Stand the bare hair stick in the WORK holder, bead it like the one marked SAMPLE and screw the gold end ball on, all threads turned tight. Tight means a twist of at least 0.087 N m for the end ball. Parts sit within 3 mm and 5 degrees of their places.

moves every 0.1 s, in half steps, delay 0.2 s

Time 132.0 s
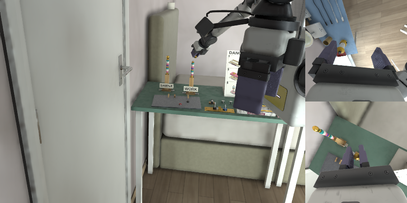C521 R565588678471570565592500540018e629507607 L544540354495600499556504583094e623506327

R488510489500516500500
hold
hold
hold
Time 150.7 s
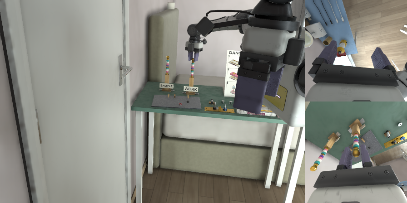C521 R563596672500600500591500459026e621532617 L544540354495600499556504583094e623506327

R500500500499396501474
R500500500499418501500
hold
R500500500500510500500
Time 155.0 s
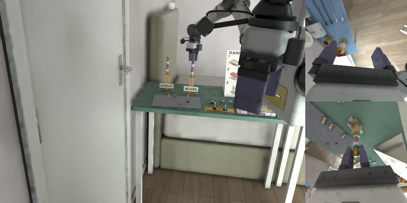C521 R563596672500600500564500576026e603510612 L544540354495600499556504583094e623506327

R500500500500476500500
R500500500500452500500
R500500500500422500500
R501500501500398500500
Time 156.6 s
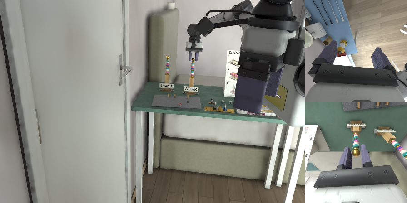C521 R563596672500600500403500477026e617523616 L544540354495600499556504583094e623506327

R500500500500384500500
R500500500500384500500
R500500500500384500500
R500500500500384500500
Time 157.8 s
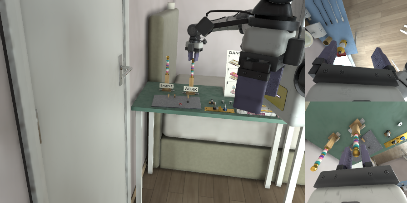C521 R563596672500600500591500459026e622532617 L544540354495600499556504583094e623506327

R500500500500408500500
R500502500500436500500
R500500500500486500500
R500500500500534500500
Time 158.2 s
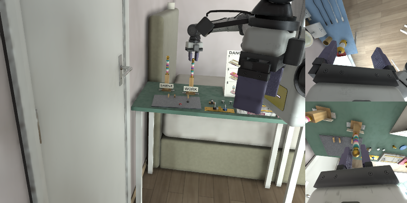C521 R563596672500600500595500530024e622534618 L544540354495600499556504583094e623506327

R500500500500578500500
R500500500500604500500
R500500500500614500500
R500500500500616500500
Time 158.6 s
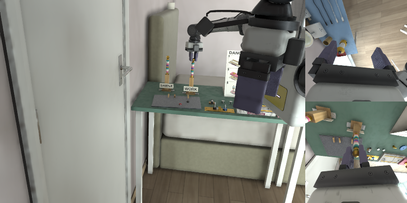C521 R563596672500600500600500499018e622533618 L544540354495600499556504583094e623506327

R500500500500616500500
R500500500500616500500
R500500500500616500500e493480496
R500500500500618500500
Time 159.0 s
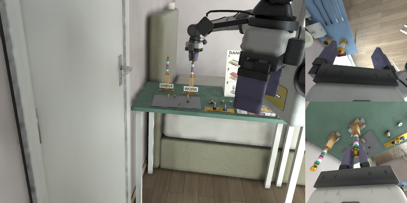C521 R563596672500600500568500426018e621530617 L544540354495600499556504583094e623506327

R500500500500616500500
R500500500500616500500
R500500500500616500500
R500500500500616500500
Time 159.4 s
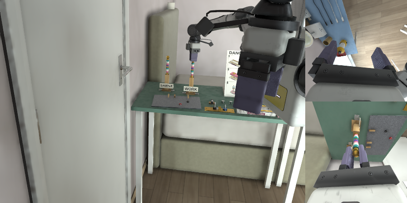C521 R563596672500600500491500400018e619527617 L544540354495600499556504583094e623506327

R500500500500618500500
R500500500500618500500
R500500500500616500500
R500500500499616499500
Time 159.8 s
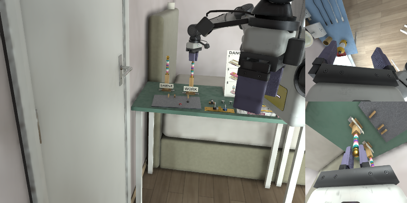C521 R563596672500600500420500440018e618524616 L544540354495600499556504583094e623506327

R500500500499616499500
R501500501500616500500
R501498501500618500500e481476494
R501498501501618499500
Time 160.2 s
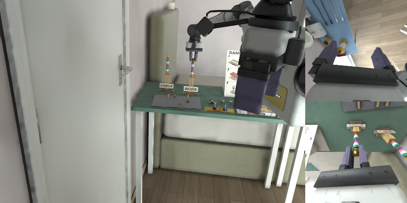C521 R563596672500600499402500518018e615521616 L544540354495600499556504583094e623506327

R500498500500616497500
R500498500500616500500
R501500501500616500500
R501500501500616500500
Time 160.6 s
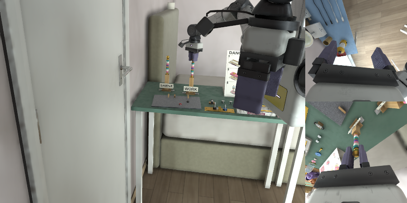C521 R563596672500600500448500585018e611516614 L544540354495600499556504583094e623506327

R500500500500616500500
R500498500500612500500e470478492
R500498500500594500500
R500498500499570499500
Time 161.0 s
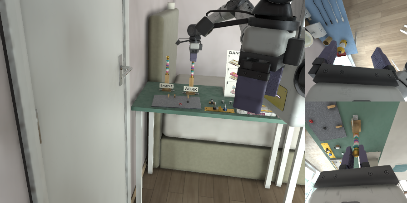C521 R563596672499600500528500596018e606512613 L544540354495600499556504583094e623506327

R500498500499538499500
hold
hold
hold
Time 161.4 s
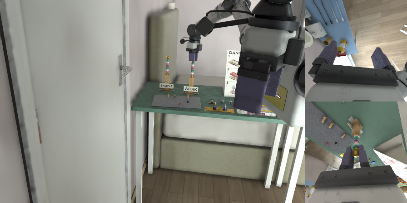C521 R563596672500600500565500576018e603511612 L544540354495600499556504583094e623506327

hold
hold
hold
hold
R500498500500500500510
R500498500500500500508
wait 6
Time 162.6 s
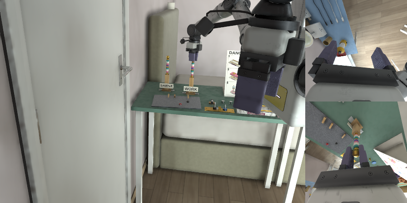C521 R563596672500600500564500576018e603511612 L544540354495600499556504583094e623506327

hold
hold
R500500500500488500500
R500500500500466500500
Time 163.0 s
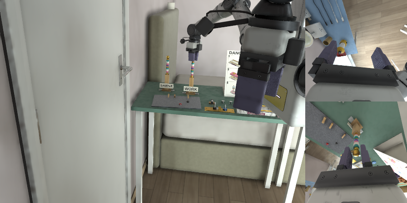C521 R563595672500600500565500576026e603511612 L544540354495600499556504583094e623506327

R500500500500436500500
R501500499500408500500
R503500500500390500500
R501500501500384500500
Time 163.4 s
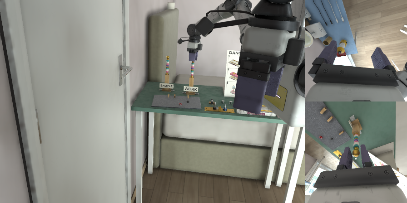C521 R563595672500600500528500596026e607513613 L544540354495600499556504583094e623506327

R500500500500384500500
R500500500500382500500e519516506
R500502500500382500500
R500500500500384500500
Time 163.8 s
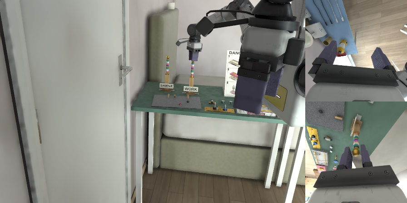C521 R564595672500600500439500579026e612517614 L544540354495600499556504583094e623506327

R500500500499384501500
R500500500499384501500
R500500500500384500500
R500500500500384500500
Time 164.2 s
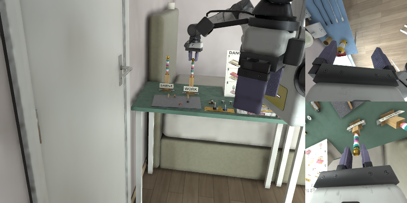C521 R564595672500600499402500519026e616521616 L544540354495600499556504583094e623506327

R500500500500384500500
R500500500500384500500
R500500500500382500500
R500500500500384500500
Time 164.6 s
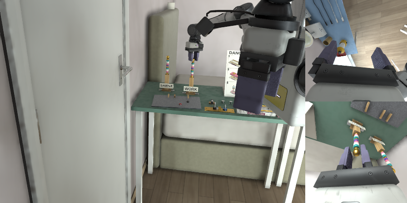C521 R564595672500600500420500440026e618525616 L544540354495600499556504583094e623506327

R500500500500384500500
R500500500500384500500
R500500500501382501500
R500500500500384500500
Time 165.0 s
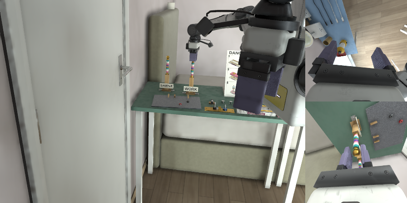C521 R564595672500600500491500400026e620528617 L544540354495600499556504583094e623506327

R500500500500384500500
R499500501500384500500
R500500500500382500500
R500500500500384500500
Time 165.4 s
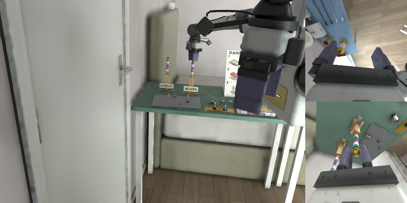C521 R564595672500600500567500426026e621531617 L544540354495600499556504583094e623506327

R500500500500382500500
R500500500500382500500
R500500500500396500474
R500500500500418500500
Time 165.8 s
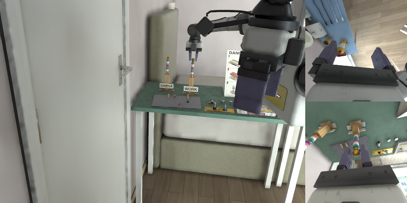C521 R563595672500600500600500501026e622533618 L544540354495600499556504583094e623506327

hold
R500500500500510500500
R500500500500558500500
R500500500500594500500
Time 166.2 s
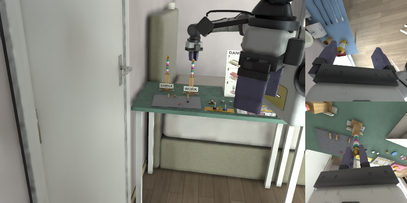C521 R563595672500600500595500532018e622534618 L544540354495600499556504583094e623506327

R500500500500610500500
R500500500500616500500
R500500500500616500500
R500500500500616500500
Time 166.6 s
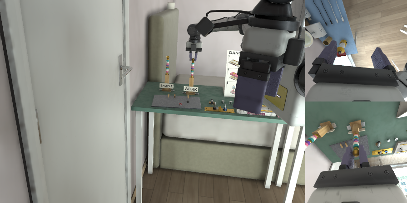C521 R563595672500600500592500460018e622532617 L544540354495600499556504583094e623506327

R500500500500618500500
R500500500500618500500
R500500500500616500500e491482498
R500500500501616499500
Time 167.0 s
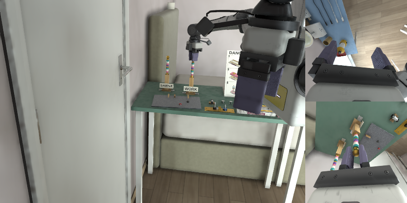C521 R563595672500600499532499405018e621530617 L544540354495600499556504583094e623506327

R500500500501616499500
R500500500500616500500
R501500501500616500500
R501500501500618500500
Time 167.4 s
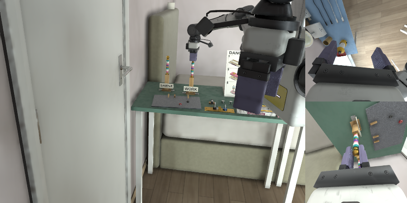C521 R563595672500600499452500412018e619526617 L544540354495600499556504583094e623506327

R500500500500618500500
R500500500501616499500
R500500500501616499500
R501500501500618500500e483478495
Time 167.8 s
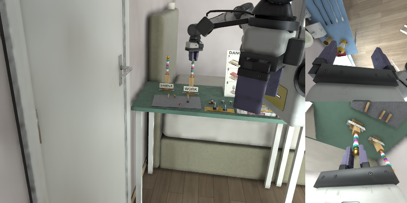C521 R563595672500600500403500476018e617523616 L544540354495600499556504583094e623506327

R501500501500618500500
R501500501499616499500
R500500500499616499500
R501500501500618500500
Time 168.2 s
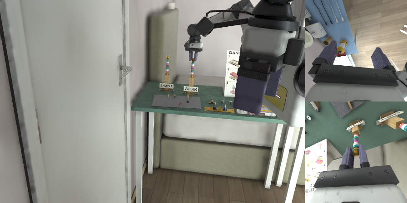C521 R563595672500600500417500556018e614519615 L544540354495600499556504583094e623506327

R501500501501618499500
R500500500501618499500
R499500499500616500500
R500500500500616500500e471478493
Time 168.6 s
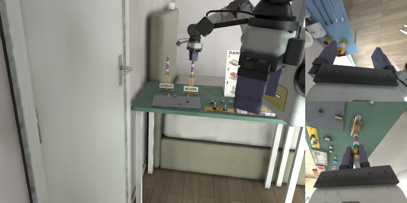C521 R564595672500600500486500599018e610515614 L544540354495600499556504583094e623506327

R500500500500604500500
R499500501500584500500
R499500501500554500500
R499500501500526500500
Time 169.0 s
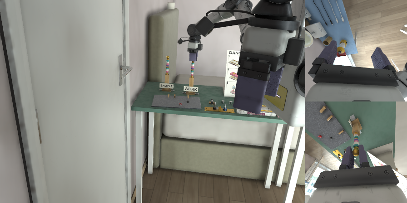C521 R564595672500600500555500584017e605512613 L544540354495600499556504583094e623506327

hold
hold
R499500501500500500510
R499500501500500500509
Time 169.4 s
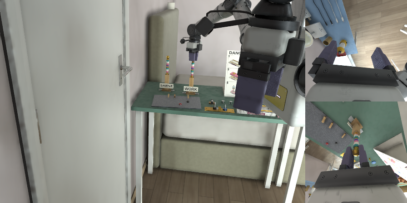C521 R564595672500600499564500577017e604511612 L544540354495600499556504583094e623506327

hold
hold
R499500501501500501500
hold
hold
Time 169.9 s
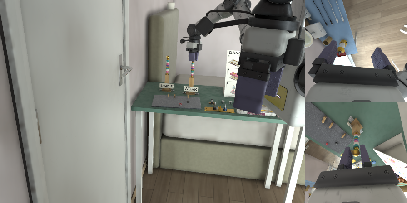C521 R563595672500600500564500577026e604511612 L544540354495600499556504583094e623506327

hold
hold
hold
R500502500
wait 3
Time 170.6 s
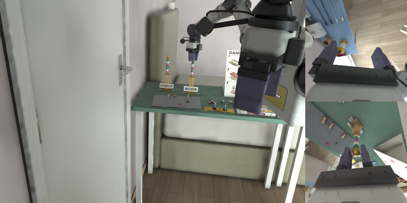C521 R563596672500600500564500577026e604511612 L544540354495600499556504583094e623506327

R500500500500478500500
R500500500500452500500
R501500499500422500500
R503500500500400500500
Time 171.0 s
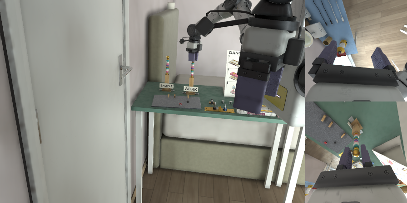C521 R563596672500600500551500586026e606512613 L544540354495600499556504583094e623506327

R501500501500390500500
R499500501500388500500e517516505
R499500499500386500500
R500500500500386500500
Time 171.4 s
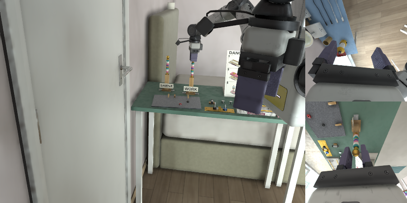C521 R564596672500600500479500598026e610516614 L544540354495600499556504583094e623506327

R500500500500386500500
R500500500500390500474
R500500500500410500500
R500500500500438500500
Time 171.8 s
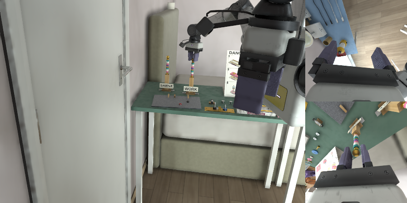C521 R563596672500600500415500552026e614520615 L544540354495600499556504583094e623506327

R500500500500486500500
R500500500500534500500
R500500500500574500500
R500500500500598500500
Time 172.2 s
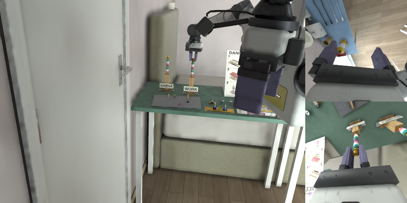C521 R563596672500600500411500545018e615521615 L544540354495600499556504583094e623506327

R500500500500610500500e478478494
R500500500500612500500
R500500500500614500500
R500500500500614500500
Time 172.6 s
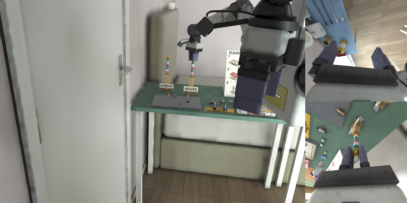C521 R563596672500600500458500591018e611517614 L544540354495600499556504583094e623506327

R500500500500614500500
R500500500500610500500
R500500500500590500500
R500500500500568500500
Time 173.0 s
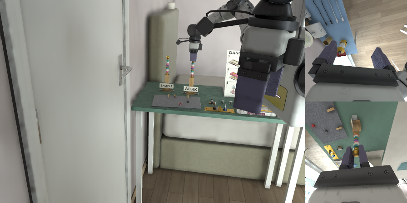C521 R563596672500600500535500594018e607513613 L544540354495600499556504583094e623506327

R500500500499538499500
hold
R500500500500502500500
hold
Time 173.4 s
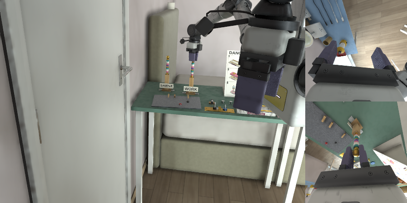C521 R563596672500600499563501578018e605512613 L544540354495600499556504583094e623506327

hold
hold
hold
hold
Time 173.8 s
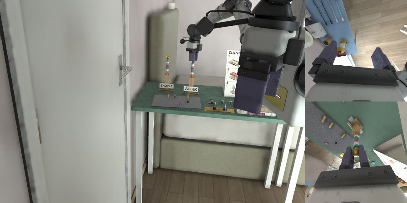C521 R563596672500600500563500578018e605512613 L544540354495600499556504583094e623506327

R501500501500500500510
R501500501500500500509
hold
R500500500
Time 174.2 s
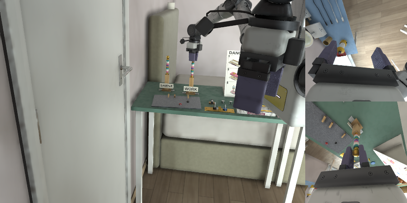C521 R564596672500600500562500578022e605512613 L544540354495600499556504583094e623506327

hold
hold
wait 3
R500500500500478500500
R500500500500450500500
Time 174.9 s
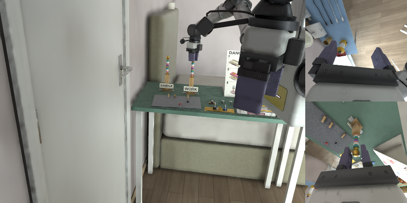C521 R564596672500600500562500578026e605512613 L544540354495600499556504583094e623506327

R500500500500420500500e514510505
R500500500500398500500
R500500500500388500500
R500500500500388500497
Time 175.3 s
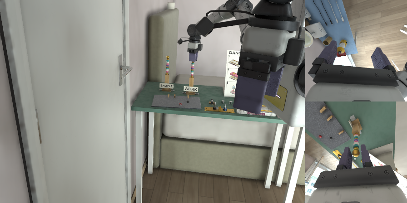C521 R564596672500600500526500597026e608514614 L544540354495600499556504583094e623506327

R500500500500406500500
R500500500500436500500
R500500500500486500500
R500500500500534500500
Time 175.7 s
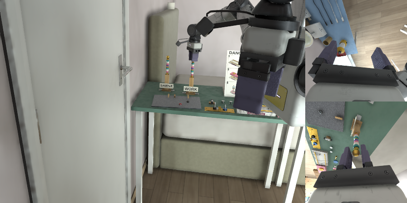C521 R563596672500600500452500588026e612518615 L544540354495600499556504583094e623506327

R500500500500576500497
R500500500500602500500e477478493
R500500500500614500497
R499500501500612500500
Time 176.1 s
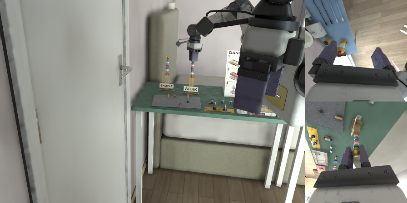C521 R564596672500600500485500599020e610515614 L544540354495600499556504583094e623506327

R500500500500594500497
R500498500500568500500
R500498500500536500500
hold
